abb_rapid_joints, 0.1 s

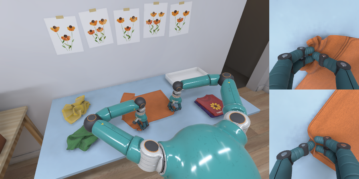R joints 123 66 -88 113 97 -79 29, 482 -138 14, 1 1 -100, 72 70 1, 0, tips 0 -7 141, 12 8 143, -12 9 143. L joints 111 73 -74 128 -87 85 111, 420 158 15, 1 -1 -100, 86 52 0, 0, tips 0 4 140, 12 -7 143, -12 -7 143. Torso joints 321. Base. Camera -197 360 843, 77 -21 -60, -31 -95 -6
T_ROB_R: MoveAbsJ [122.7,66.2,-87.6,113.0,96.9,-78.5,28.6], vmax, fine, tool0;
T_ROB_R: g_MoveTo 0.0;
T_ROB_R: Set_thumb [0.0,-6.8,140.7];
T_ROB_R: Set_index [11.5,8.1,143.0];
T_ROB_R: Set_middle [-11.5,8.8,143.0];
T_ROB_L: MoveAbsJ [111.3,72.8,-73.8,127.6,-86.5,84.6,111.5], vmax, fine, tool0;
T_ROB_L: g_MoveTo 0.0;
T_ROB_L: Set_thumb [0.0,4.4,139.5];
T_ROB_L: Set_index [11.5,-7.3,142.7];
T_ROB_L: Set_middle [-11.5,-7.2,142.9];
Set_torso [320.9];
Set_base [0.0,0.0,0.0];

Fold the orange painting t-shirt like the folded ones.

T_ROB_R: MoveAbsJ [122.4,65.5,-87.8,112.2,96.6,-78.4,28.5], vmax, fine, tool0;
T_ROB_R: g_MoveTo 0.1;
T_ROB_R: Set_thumb [0.0,-0.8,138.7];
T_ROB_R: Set_index [11.5,3.2,142.0];
T_ROB_R: Set_middle [-11.5,4.0,141.8];
T_ROB_L: MoveAbsJ [111.0,72.8,-74.0,127.0,-86.8,84.5,110.9], vmax, fine, tool0;
T_ROB_L: g_MoveTo 13.0;
T_ROB_L: Set_thumb [0.0,16.5,145.6];
T_ROB_L: Set_index [11.5,-15.4,146.7];
T_ROB_L: Set_middle [-11.5,-14.8,147.0];
Set_base [-0.1,0.2,0.0];
